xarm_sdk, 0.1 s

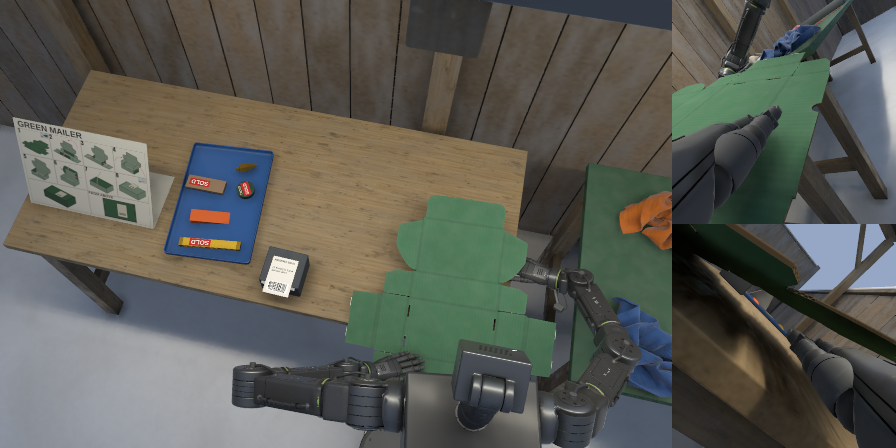R 594 -204 786, 21 49 -85, 26 81 53, 24, tips 47 87 62, 23 120 82, 3 128 86, -15 122 82, -33 103 72. L 268 125 756, -2 -33 -94, -45 84 -29, 24, tips 47 -87 63, 22 -120 82, 3 -129 86, -15 -121 82, -33 -102 73. Base. Camera -121 225 2594, 43 6 -90, 8 -100 -2
right.set_servo_cartesian([593.5, -203.6, 785.8, 148.1, 2.7, 160.6])
right.set_gripper_position(256)
right.move_thumb(46.9, 87.4, 62.2)
right.move_index(22.9, 120.2, 81.7)
right.move_middle(3.2, 128.4, 85.7)
right.move_ring(-15.1, 121.7, 81.8)
right.move_little(-33.3, 103.2, 71.6)
left.set_servo_cartesian([267.7, 124.6, 756.2, -163.2, -9.5, -154.6])
left.set_gripper_position(258)
left.move_thumb(46.6, -87.3, 62.6)
left.move_index(22.2, -120.0, 81.8)
left.move_middle(3.4, -128.7, 86.2)
left.move_ring(-14.8, -121.0, 82.2)
left.move_little(-33.2, -102.4, 72.8)
base.move(0.0, 0.0, 0.0)

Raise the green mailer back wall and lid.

right.set_servo_cartesian([595.2, -190.8, 788.6, 145.8, 2.5, 161.0])
right.set_gripper_position(255)
right.move_thumb(46.3, 86.9, 63.0)
right.move_index(22.1, 119.8, 81.6)
right.move_ring(-15.1, 121.5, 81.2)
left.set_servo_cartesian([272.5, 125.7, 779.8, -163.5, -9.2, -153.8])
left.set_gripper_position(263)
left.move_thumb(46.6, -87.7, 62.8)
left.move_index(23.0, -120.1, 81.6)
left.move_middle(3.4, -130.9, 84.0)
left.move_ring(-15.2, -119.4, 83.8)
left.move_little(-34.2, -103.8, 69.4)
base.move(0.1, 0.0, 0.0)
